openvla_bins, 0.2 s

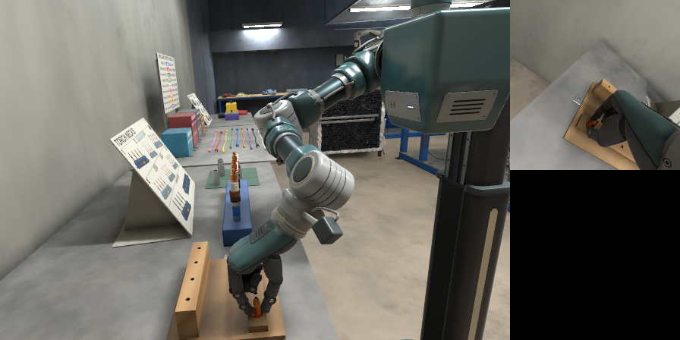R 1 213 488, 4 96 28, -100 6 -4, 3, tips 15 33 125, 16 58 126, 7 43 74, -10 40 66, -21 39 60. Base. Camera 1180, -5 -96 -29

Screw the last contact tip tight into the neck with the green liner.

128 125 127 128 128 128 0 129 131 127 129 124 126 128 128 126 128 128 125 128 128 126 128 128 128
